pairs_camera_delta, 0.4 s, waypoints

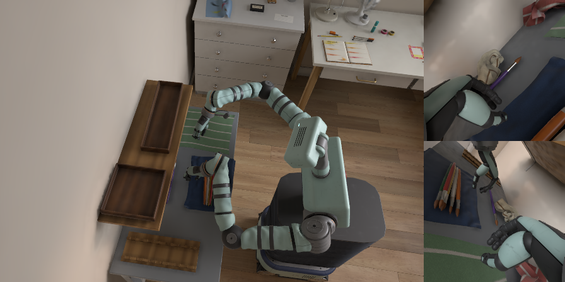R -55 -24 1509, -9 59 80, -67 56 -48, 16, tips 13 25 104, 18 53 105, 4 54 106. L -85 166 1414, -11 55 83, 99 13 5, 15, tips 13 -26 105, 18 -53 106, 3 -54 106. Base. Camera 2111, 4 -55 -83

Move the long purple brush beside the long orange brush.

R: position x=+0 y=+0 z=+0 grip=+1 thumb thumb_x=+0 thumb_y=+0 thumb_z=+0 index index_x=+0 index_y=+0 index_z=+0 middle middle_x=+0 middle_y=+0 middle_z=+0 | L: position x=-84 y=+2 z=+4 rotation rx=+0.4 ry=-1.0 rz=+3.3 grip=+1 thumb thumb_x=+0 thumb_y=+1 thumb_z=+0 index index_x=+0 index_y=+0 index_z=+0 middle middle_x=+0 middle_y=+0 middle_z=+0 | base forward=+0 left=+0 turn_left=+0.0
